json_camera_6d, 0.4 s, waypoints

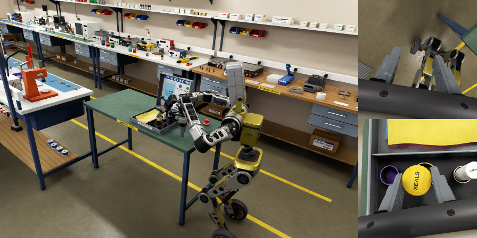R -163 -31 2136, -55 60 58, 45 -37 81, 40. L 25 85 1569, -5 90 44, 17 -42 89, 51. Base. Camera 1019, 5 -90 -44
{"right": {"position": [-0.163, -0.031, 2.136], "rotation": [-0.702, -0.709, 0.066, 0.454, -0.374, 0.809], "gripper": 0.040}, "left": {"position": [0.025, 0.085, 1.569], "rotation": [-0.983, -0.123, 0.134, 0.174, -0.424, 0.889], "gripper": 0.051}, "base": [0.000, 0.000, 0.000]}

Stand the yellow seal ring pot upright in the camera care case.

{"right": {"position": [-0.173, -0.028, 2.146], "rotation": [-0.700, -0.712, 0.060, 0.452, -0.375, 0.810], "gripper": 0.031}, "left": {"position": [0.025, 0.085, 1.569], "rotation": [-0.983, -0.123, 0.134, 0.174, -0.425, 0.888], "gripper": 0.051}, "base": [0.000, 0.000, 0.000]}
